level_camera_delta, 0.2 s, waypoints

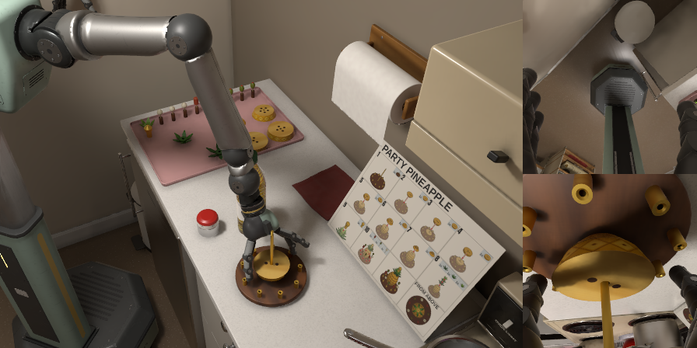R 31 1053 806, 30 88 -36, 83 -5 55, 118, tips 0 -71 146, 23 97 134, 0 65 147, -23 96 134. L -647 805 1696, 0 100 0, 94 0 -33, 126, tips 0 76 145, 23 -74 147, 0 -74 147, -23 -74 147. Base. Camera 1113, 0 68 73, 100 0 0

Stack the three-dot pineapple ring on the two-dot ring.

R493489503t500501499i500506495m500501500r500506496 L500500500500500500500 B500500500
